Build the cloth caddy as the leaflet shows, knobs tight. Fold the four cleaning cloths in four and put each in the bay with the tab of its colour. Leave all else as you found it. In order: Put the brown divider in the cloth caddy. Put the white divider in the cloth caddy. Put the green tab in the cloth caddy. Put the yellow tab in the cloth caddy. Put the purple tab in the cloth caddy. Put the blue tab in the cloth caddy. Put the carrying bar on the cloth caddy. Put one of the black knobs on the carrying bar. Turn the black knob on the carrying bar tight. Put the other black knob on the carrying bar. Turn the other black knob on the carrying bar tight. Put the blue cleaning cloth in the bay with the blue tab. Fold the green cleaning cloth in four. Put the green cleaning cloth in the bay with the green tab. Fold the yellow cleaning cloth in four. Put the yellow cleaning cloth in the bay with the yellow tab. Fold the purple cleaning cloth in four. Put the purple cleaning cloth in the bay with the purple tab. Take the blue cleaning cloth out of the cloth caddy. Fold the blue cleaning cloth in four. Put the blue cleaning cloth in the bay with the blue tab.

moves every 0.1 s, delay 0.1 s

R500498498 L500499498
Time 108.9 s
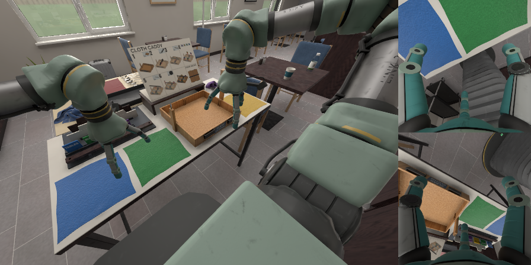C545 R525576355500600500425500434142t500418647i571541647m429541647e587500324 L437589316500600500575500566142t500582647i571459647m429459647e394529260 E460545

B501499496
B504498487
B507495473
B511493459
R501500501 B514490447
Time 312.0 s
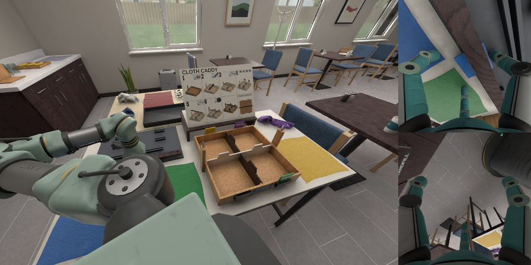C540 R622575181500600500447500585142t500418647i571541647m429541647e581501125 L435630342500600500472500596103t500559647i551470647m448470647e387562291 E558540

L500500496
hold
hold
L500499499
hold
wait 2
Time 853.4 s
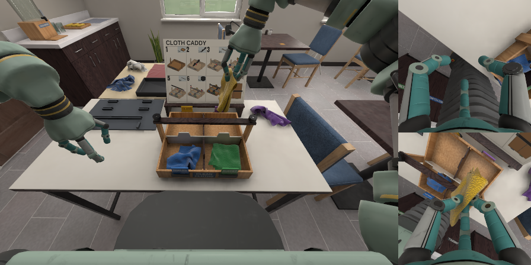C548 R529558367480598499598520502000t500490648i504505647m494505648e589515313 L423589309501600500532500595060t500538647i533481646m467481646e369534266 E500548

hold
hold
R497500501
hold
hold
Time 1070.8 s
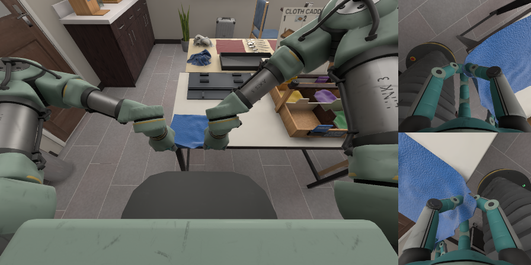C554 R517623322500598519500519402000t500490645i505504643m495502643e570519321 L469623320500598519500481598000t500509645i505497644m494496645e403545314 E500554

R501493496492500500500 L500493492492500500500
R501494497494500500500 L500495494494500500500
L500496495495500500500
R501497498497500500500
hold
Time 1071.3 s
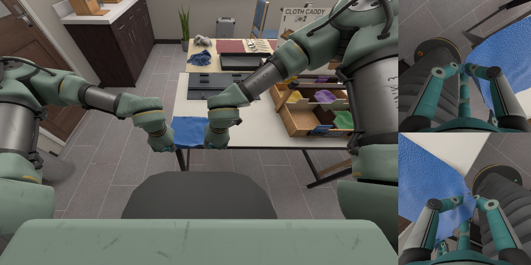C554 R517621321500599511500511401000t500490645i505504643m495502643e572519320 L469621317500599511500489599000t500509645i505497644m494496645e402545313 E500554

hold
hold
hold
R500499500 L500497500
R500498501 L500495502
R501497502 L501493505499500500500
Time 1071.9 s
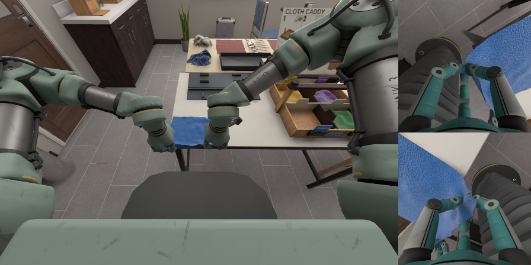C554 R517621321500599510500510401000t500490645i505504643m495502643e572519320 L469621317500599510500490599000t500509645i505497644m494496645e401545313 E500554

R501497502 L501491507498501500500
R501496503499500500500 L501490509497501500500
R501496504498501500500 L501488511497501500500
R500495506 L501487512497501500500
R501495507498501501500 L501487513497501500500
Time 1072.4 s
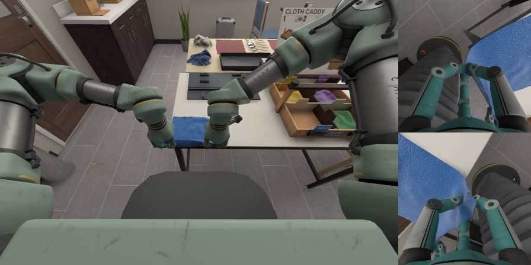C554 R517620322500600509500509400000t500490645i505504643m495502643e573519320 L469618321500600507501493600000t500509645i505497644m494496645e401542313 E500554

R501495507498501501500 L501488513497501500500
R501494508497501501500 L501488513497501500500
R501494509497501500500 L502489514497501501500
R501494510496501500500 L501491515497500501500
R501494512496500500500 L501493516496500501500
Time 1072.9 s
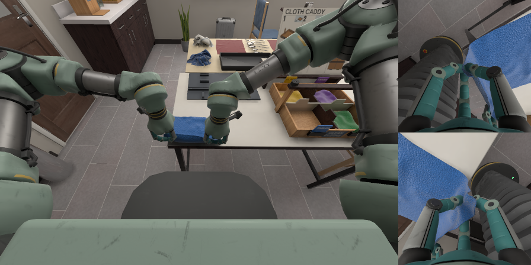C554 R517618325499600505499505400000t500490645i505504643m495502643e574519320 L469614326500600503502497600000t500509645i505497644m494496645e401540313 E500554

R501495513496500500500 L501494516496500500500
R501495514496500500500 L501494516496501500500
R501496514496501500500 L501494516496501500500
R501496514496501500500 L501494516
R501496515496501500500 L501494516497501500500
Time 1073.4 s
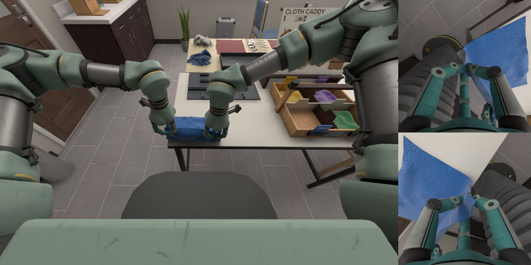C554 R517617331500600500498500400000t500490645i505504643m495502643e576519320 L469612332500600498503502600000t500509645i505497644m494496645e403539314 E500554

R501497515496501501500 L501494516497501500500
R501497515495501501500 L501495516496501500500
R501498515495501500500 L502497516
R502499515496501500500 L502500516496500500500
R502501515496501500500 L501502516497500500500
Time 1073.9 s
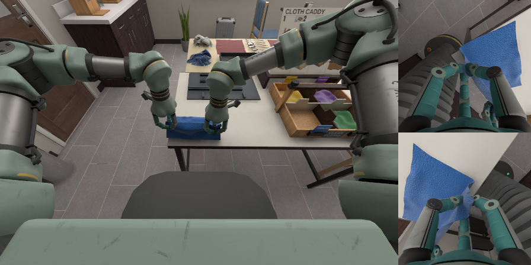C554 R517616336499600494497494400000t500490645i505504643m495502643e576522320 L470611339500600494504506600000t500509645i505497644m494496645e406538315 E500554

R501502515496501500500 L501504516496500500500
R501503515496500500500 L501504516497501500500
R501503515495500500500 L501505516497501501500
R501503514495501501500 L501505516497501501500
R501503514495501501500 L501506515497501501500
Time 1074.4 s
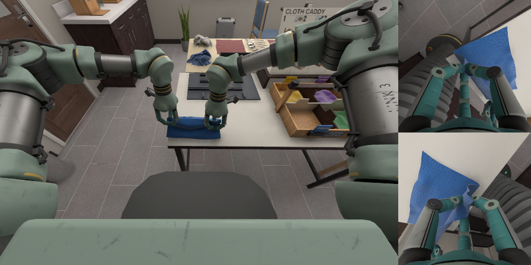C554 R518618343499599487496487401000t500490645i505503643m495502643e574526322 L470613345499599488504512599000t500509645i505497644m494496645e411539317 E500554

R502504514496501501500 L501505515497500500500
R502505513496501500500 L501505515497500500500
R501506512496500500500 L501506515497500500500
R501506511496500500500 L501507515497501500500
R500507510496500500500 L501509514496501500500
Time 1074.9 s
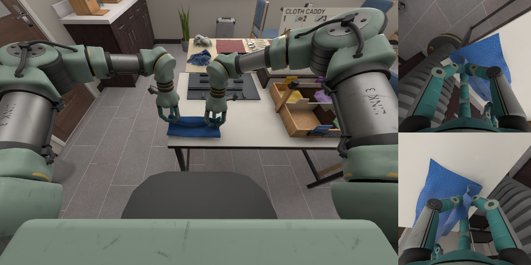C554 R518620347499598482495482402000t500490645i505503643m495502643e572529323 L470615351499599485505515599000t500509645i505497644m494496645e414540319 E500554

R501506509497500500500 L501510512496500500500
R501506508497500500500 L501511511496500500500
R501505506497500500500 L501511511497500500500
R501505505497500500500 L501511511497500500500
R501504504 L500512510497500501500
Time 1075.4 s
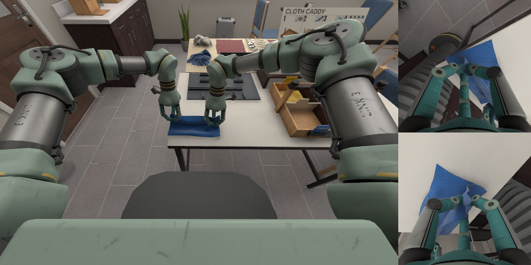C554 R518623351499597477495477403000t500490645i505503643m495502643e569534325 L470620356499598479505521598000t500509645i505497644m494496645e421544322 E500554

R501503504498500500500 L501511509497500501500
R500503503 L501510509497500501500
R500502502 L501508508
R500501502499500500500 L500507506498500500500
hold
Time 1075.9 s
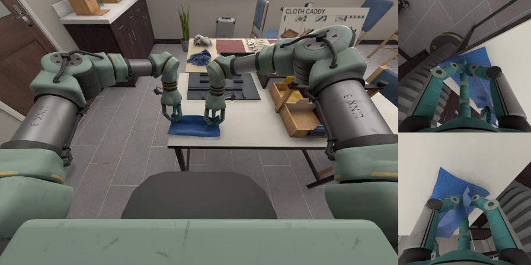C554 R518624353499597475495475403000t500490645i505503643m495502643e567536325 L470624360498597475505525597000t500509645i505497644m494496645e426547323 E500554

hold
R500499499
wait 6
R500499499t500516490i483490487m517492488 Lt500483490i481511486m520513484
R500499500501500500500t500508496i492495495m508497496 L500498499t500491495i491506494m511507492
Rt500499500i503501502m497503502 L500498500501500500500t500499500i502499501m499500500
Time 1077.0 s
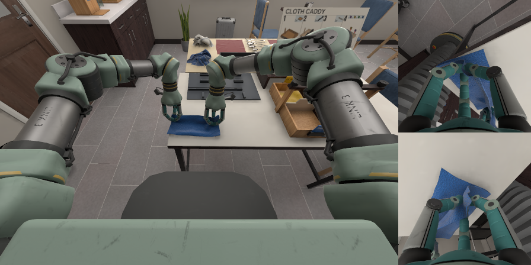C554 R518624353499597474495474403000t500490645i505503643m495502643e567536325 L470625360499597475505525597000t500510645i505497644m494496645e427548323 E500554

R500499501502500500500t500495502i508504504m492506504 L500498500502500500500t500505501i507496502m493497501
R500499501503500500500t500495501i510505504m491507504 L500499501503500500500t500505501i508496503m492497502
R500499502504500500500t500494501i508505502m492506503 L500499501504500500500t500506501i509496502m493497501
R501498502505500500500i504502500m496503501 L500499502505500500500i505498501
R501498503505500500500t500497500i503502500m497501500 L500499503505500500500t500504500i504498500m496498500
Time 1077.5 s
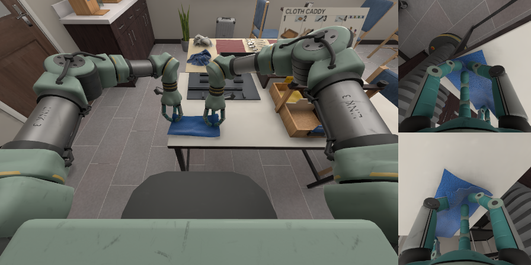C554 R518625354499598478495478403019t500483647i515509647m485509647e567536325 L470625361499598478505522597016t500516647i514492647m486492646e425548323 E500554

R501499504506500500500t500497500i503501500m497501500 L500499503506500499500m497498500
R501499504506500500500t500497500i503502500m497501500 L501499503506500499500t500503500i503498500m497498500
R501500505507500500500t500496500i504502500m496502500 L501499504507500499500t500504500i503498500m497498500
R501499505507500500500 L500499504507500500500t500504500i503498500m497498500
R501499506507500500500t500495500i504503500m495503500 L501498505507500500500t500505500i504497500m496497500
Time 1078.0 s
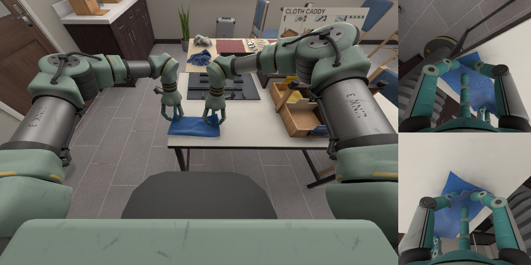C554 R518625356499599485495485401027t500478647i519511647m481511647e568535325 L470625363499599485505515599025t500521647i518490647m482490646e424548323 E500554

R501499507507500499500i503502500m497502500 L501498505507500500500
R501499508508500499500t500494500i505503500m495503500 L501498505508500499500t500505500i505497500m495497500
R500499509508500499500t500497500i503502500m497502500 L500499505508500499500
R500499509508500500500t500494500i506503500m495503500 L500499504508500499500t500506500i505497500m494497500
R501499509508500500500t500497500i503502500m497502500e496497500 L500499504508500500500t500503500m496498500
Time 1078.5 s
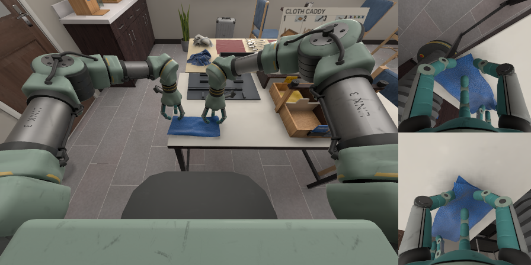C554 R518625360500600495495495400042t500471647i525514647m475514647e569533325 L470625366500600496505504600040t500528647i524486647m476486646e420547322 E500554

R501499508507500500500t500494500i505503500m495503500e497498500 L501499504507500500500t500505500i505497500m495497500
R501499508507500500500t500497500 L501499504507500500500
R501499507506500500500t500495500i505503500m495503500 L501499504506500499500t500505500i505498500m496498500
R501499507506500500500i503502500 L500499503506500500500i503498500m497498500
R501499506505500499500t500496500i504502500m497502500 L500499503505500500500t500504500i503498500m497498500
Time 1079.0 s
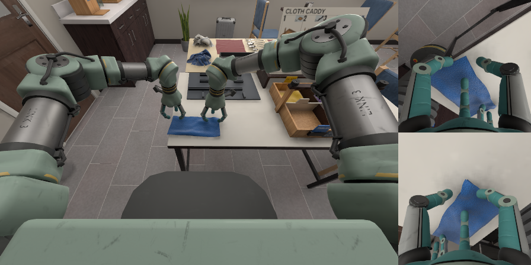C554 R518625364499600504495504400056t500464647i531518647m469518647e569531324 L471625368500600504505496600054t500535647i530483647m470483647e419547321 E500554

R501499505505500499500t500497500m497502500 L500499502505500500500t500503500i503498500m497498500
R501499504504500499500 L500499502504500500500
R501499503504500500500t500498500i502501500 L500499502504500500500t500502500i502499500m498499500
hold
R500499501 L501499500502500500500
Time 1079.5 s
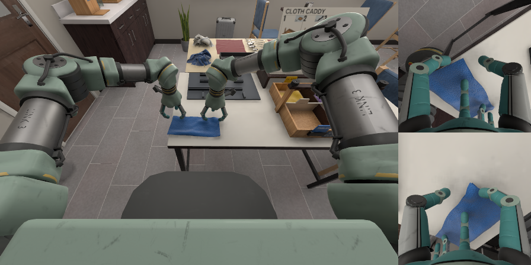C554 R519625366500600509496509401063t500460647i534520647m466520647e568531324 L471625370500600510505490599061t500539647i533481647m467481647e418547321 E500554

hold
R501498500501501500500
L500498499
hold
hold
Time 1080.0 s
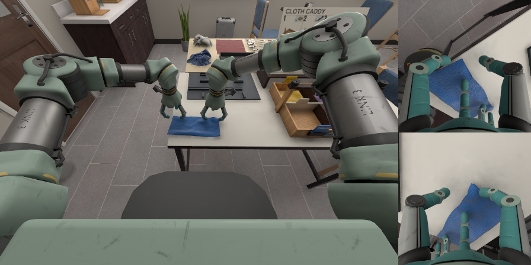C554 R519625367500599511495511401063t500460647i534520647m466520647e568531324 L471625370500599510505490599062t500539647i533481647m467481647e417547321 E500554

R500499499
hold
R500497499 L500496499
R500495498m499500500 L500493499t500501500i501499500m499499500
R500492498 L500488498
R501490498t500499500 L501485498t500502500i502499500m498499500
R501487498 L500483497
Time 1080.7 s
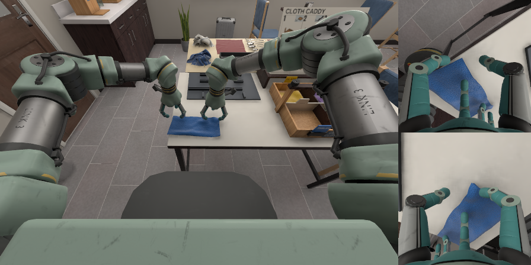C554 R519624367500599511495511401064t500460647i534520647m465520647e568530324 L471623370500599510505490599063t500540647i534480647m466480647e417546321 E500554

R501485498 L500482497501501499500
R502484497 L499484495501507499500
R505483495500499500500 L498487494502514498500t500501500i501500500m499499500
R509481491499499500500 L497491492503520497500
R514481488499498500500 L496493491503522496500t500501500i501499500
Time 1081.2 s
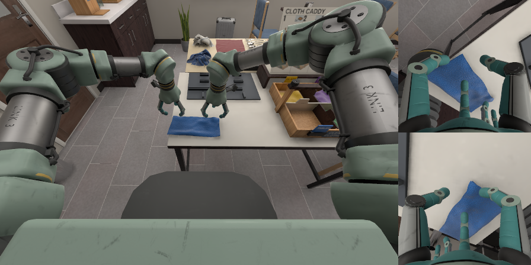C554 R520618366500599511495511401064t500459647i534520647m465520647e570526323 L470618369503599512515488598067t500541647i536480647m464479647e414543319 E500554

R519480484498498500500 L496494490503523496500m499500500
R522480482 L496494490503523496500t500501500i501499500m499500500
R524481480498498500500 L496495490503524497500
R525481480498498500500 L496495491504524497500t500501500
R525481479498497500500 L496495490504524497500i501500500
